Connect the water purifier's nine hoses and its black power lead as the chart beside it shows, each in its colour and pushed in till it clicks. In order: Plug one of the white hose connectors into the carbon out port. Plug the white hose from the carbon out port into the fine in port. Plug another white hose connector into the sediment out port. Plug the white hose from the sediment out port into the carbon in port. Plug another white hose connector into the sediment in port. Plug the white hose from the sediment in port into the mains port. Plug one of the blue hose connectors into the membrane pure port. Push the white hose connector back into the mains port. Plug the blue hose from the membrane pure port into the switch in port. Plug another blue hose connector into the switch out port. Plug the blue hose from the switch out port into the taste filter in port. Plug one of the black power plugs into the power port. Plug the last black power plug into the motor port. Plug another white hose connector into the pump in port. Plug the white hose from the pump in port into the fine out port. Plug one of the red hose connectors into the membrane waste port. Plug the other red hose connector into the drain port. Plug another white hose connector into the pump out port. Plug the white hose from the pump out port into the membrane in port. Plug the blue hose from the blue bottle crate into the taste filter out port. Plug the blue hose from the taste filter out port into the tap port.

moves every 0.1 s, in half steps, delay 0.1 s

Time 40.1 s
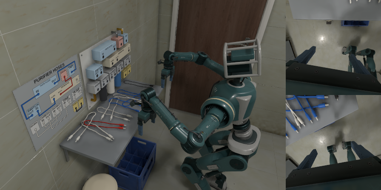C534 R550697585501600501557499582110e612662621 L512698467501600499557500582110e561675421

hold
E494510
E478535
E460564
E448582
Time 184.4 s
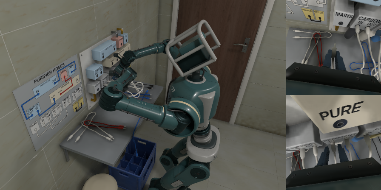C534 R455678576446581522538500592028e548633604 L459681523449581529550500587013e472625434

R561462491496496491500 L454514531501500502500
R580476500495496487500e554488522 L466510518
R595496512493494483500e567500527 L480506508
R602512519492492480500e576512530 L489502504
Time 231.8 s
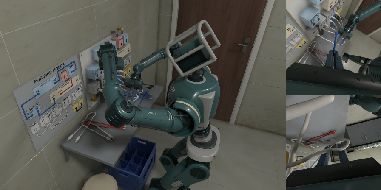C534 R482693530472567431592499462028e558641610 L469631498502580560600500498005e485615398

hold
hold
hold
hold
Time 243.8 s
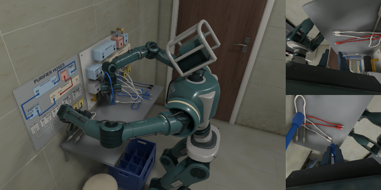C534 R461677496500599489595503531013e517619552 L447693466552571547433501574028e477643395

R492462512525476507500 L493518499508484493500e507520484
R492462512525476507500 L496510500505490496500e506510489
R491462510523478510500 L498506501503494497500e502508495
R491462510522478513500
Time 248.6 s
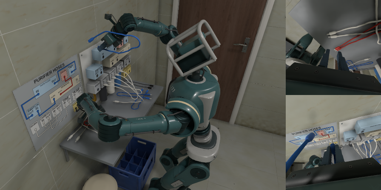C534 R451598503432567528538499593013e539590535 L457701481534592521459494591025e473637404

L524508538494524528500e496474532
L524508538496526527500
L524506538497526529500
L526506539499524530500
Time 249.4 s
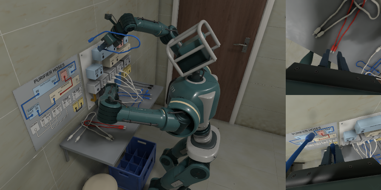C534 R451598503432567528538499593013e539591534 L467704496500599513497487599025e472629416

L533504541507524529500e502478538
L536506542507524529500e504476542
L539504543509524529500e504478543
L540504542511524528500
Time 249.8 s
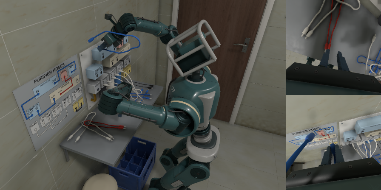C534 R451598503432567528538499593013e539591534 L475705506479596520520484597025e473623427

R500500500 L540502542513524527500
L542502541515524526500
L545502542517524526500
L547504542517524526500
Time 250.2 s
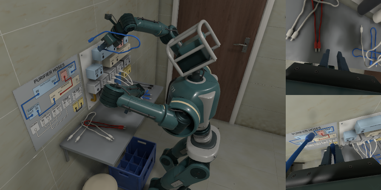C534 R451598503432567528538499593013e539590535 L483705514467588533538481590025e473622434

L549504541519524525500
L549502543520524524500e502518553
L551500542522522523500e500524554
L552500544523522521500e503532555
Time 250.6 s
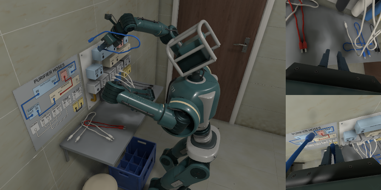C534 R451598503432567528538499593013e539590535 L493706523459575551557478579025e473625445

L554500543525524520500e504536554
L556502542527524519500e504540554
L556500542526522517500e506544553
L551500542525520514500e511546549
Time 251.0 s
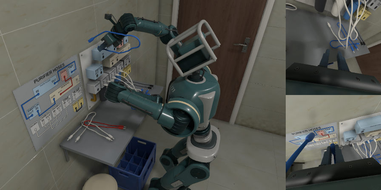C534 R451598503432567528538499593013e539590535 L506706534460555573575473561025e474635460

L542504541524518512500e511538543
L523508541518514508500
L501512536510508504500
L494510524
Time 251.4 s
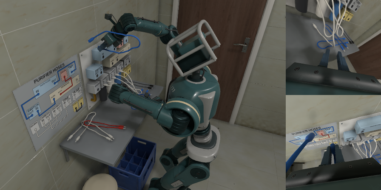C534 R452598503432567528538499593013e539590535 L511707542465543583582471550025e476642467

L496506512501502502500
L499502507
hold
L500500500
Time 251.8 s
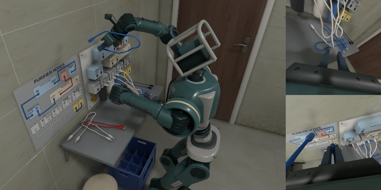C534 R451598503432567528538499593013e539590535 L511708544465542584583471549025e476643467

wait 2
L496506510
L491510521
L488514529
L487514531e504508509
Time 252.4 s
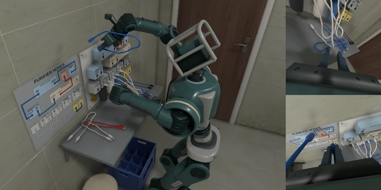C534 R451598503432567528538499593013e539590535 L510709546465542584582471549025e476644468

L487516531e508506514
L488516529e504508509
L489514526e503512507
L491510521e503504507
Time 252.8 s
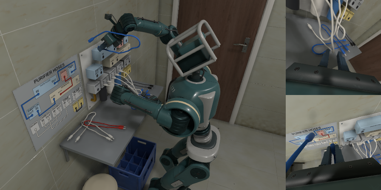C534 R451598503432567528538499593013e539591534 L507713554465542584582471549025e477646471

L494506513
hold
hold
L500500500502500499475
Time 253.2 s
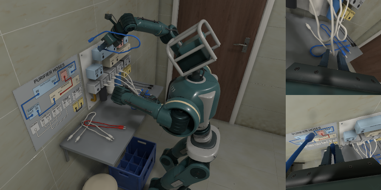C534 R451598503432567528538499593013e539590535 L506714556465542584582471549025e478647472

hold
hold
hold
hold
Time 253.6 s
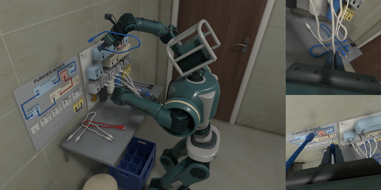C534 R451598503432567528538499593013e539590535 L506714556465541584582471549006e478647471

hold
hold
hold
hold
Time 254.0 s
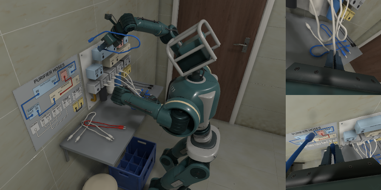C534 R451598503432567528538499593013e539590535 L506714556465542584582471549005e478647471

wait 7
L496496489493500503500
L493494477486502503500
L488492470483502507500
L485492467480500508500e506450493
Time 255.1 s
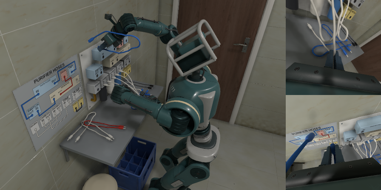C534 R451598503432567528538499593013e539590535 L505714554465545582583474549005e477644470

L483490464478500509500e507442491
L484490461478500509500e509444490
L481488462478498509500
L480484465476498510500
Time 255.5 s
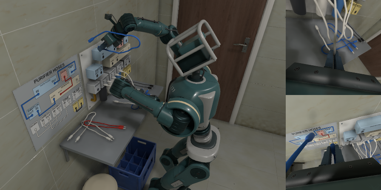C534 R451598503432567528538499593013e539590535 L501712545462556573585489552005e479630467

L479478470476496510500
L479474474478494509500
L477468481478494509500
L475464486478494509500e535438495
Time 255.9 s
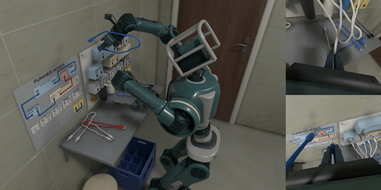C534 R451598503432567528538499593013e539590535 L497707538456565561583504555005e483618465

L474460489478492509500e539436495
L474460489477490507500e539442495
L474460489479490506500e536450492
L476460488479490506500
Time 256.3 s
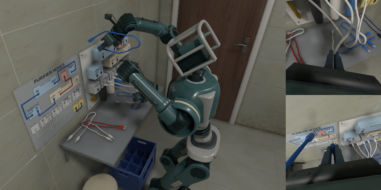C534 R451598503432567528538499593013e539590535 L491698535449572547579519558005e491605464

L476460488479490506500
L476460488479490506500
L478462487479490506500
L478466489481490506500
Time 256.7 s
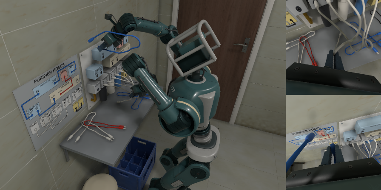C534 R451598503432567528538499593013e539590535 L486690533443576531574532560005e497599462

L482474492484492504500
L487480494489494504500e513490501
L494488496e512492502
hold
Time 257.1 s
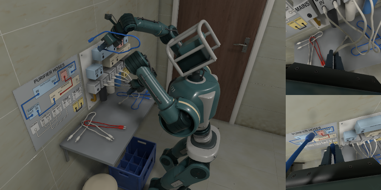C534 R451598503432567528538499593013e539590535 L483685531439577521570539560005e498598462

hold
hold
L498492501501496504500
L497484503503494507500
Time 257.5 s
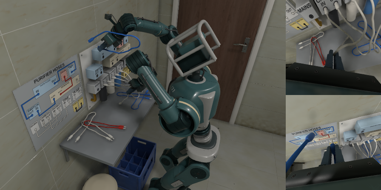C534 R451598503432567528538499593013e539590535 L482684531438576520569540560005e499597462

L497478503504492511500
L495476504507490512500
L495474504506490515500
L495474504504490516500
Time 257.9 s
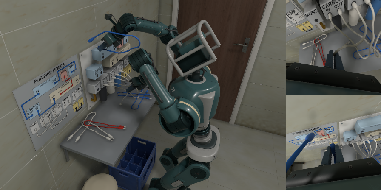C534 R451598503432567528538499593013e539590535 L481680532431570518561543566005e504595464

L494472502504490516500
L496474501504490516500
L496476501503488514500
L496480500503486512500e510502515
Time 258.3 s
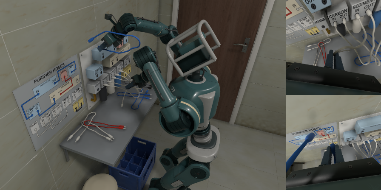C534 R451598503432567528538499593013e539590535 L481674532423562515552548571005e507594467

L495486498503484507500e495512515
L495494498501482504500e493514516
L495498498500480500500
L497498497500480500500e493516516
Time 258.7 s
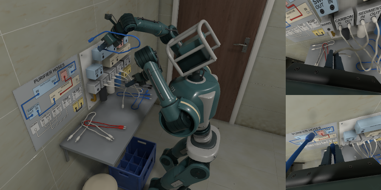C534 R451598503432567528538499593013e539590535 L479671532418557507541549577005e508595470

L496498495500480500500e482522514
L496500495500482500500
L497500497500482500500
L497498497500482500500
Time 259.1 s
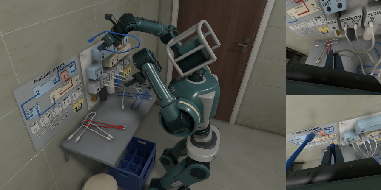C534 R451598503432567528538499593013e539590535 L479671531418557493528549582005e506600474

L497498497500480500500
L497498497500480500500
L497498497500482500500
L499498496500484500500
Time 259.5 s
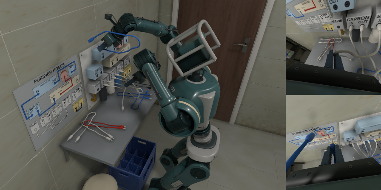C534 R451598503432567528538499593013e539590535 L478671530420557483517549585005e507601477

L499500496500486500500
L497500497500488500500e492514507
L499500498
L500498500500498500500
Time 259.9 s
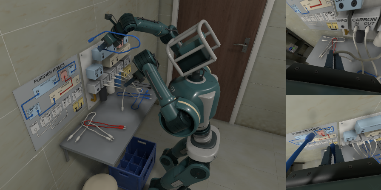C534 R452598503432567528538499593013e539590535 L478670530422557474508549587005e506604479

L500498500
hold
hold
hold
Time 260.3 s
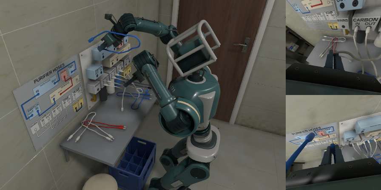C534 R451598503432567528538499593013e539590535 L478670530422557474507549587005e506604479

hold
hold
L490498496
L477498492500504500500
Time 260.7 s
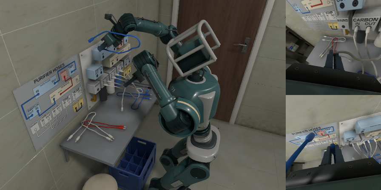C534 R451598503432567528538499593013e539590535 L477670530422557474507549587005e506604478

L467496487500506500500
L462494485500506500500
L457494483500506500500
L454494482500508500500
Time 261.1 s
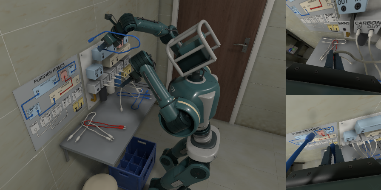C534 R451598503432567528538499593013e539590535 L470669527422557477511549586005e501603473

L453494480501508502500
L456494481500508500500
L458494482500508500500
L462494485500506500500
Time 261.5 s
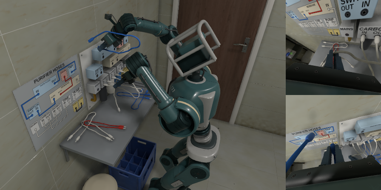C534 R451598503432567528538499593013e539590535 L460668523420557481516549586005e497601466

L470496488500506500500
L477498490
L489506494e500498496
L497516497
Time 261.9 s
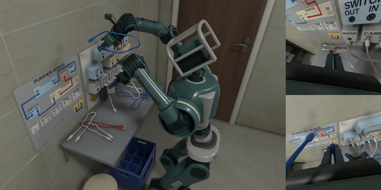C534 R451598503432567528538499593013e539590535 L455667520420558484519549585005e495601462

L503522501
L503526501
L506530500500502500500
L513532499500504500500
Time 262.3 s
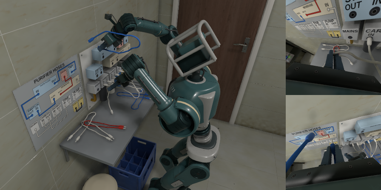C534 R451598503432567528538499593013e539591534 L455672520420557484519549585005e494603464

L522534502501508502500
L530536505501512502500
L535538506500512500500
L536540505499512498500e507504517
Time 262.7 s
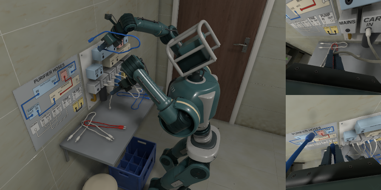C534 R451598503432567528538499593013e539591534 L460680520418557490524549584005e494605467

L537540507500514500500e506508519
L537540507500514500500e493520516
L537540507500512500500e483532516
L536538509500512500500e488530518
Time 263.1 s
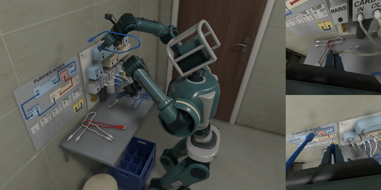C534 R452598503432567528538499593013e539590535 L467688522418557497531549581005e494607469

L537536513500512500500e488532520
L540536514500512500500e487540520
L541536516500512500500e484546519
L537534517500512500500e487548520
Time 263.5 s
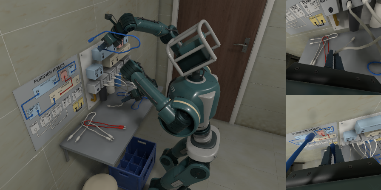C534 R452598503432567528538499593013e539590535 L475695524418557504538549578005e491614473

L538532519500510500500e495542526
L538532519500510500500e500542528
L535530518500510500500e496544521
L530526516500510500500e498536518
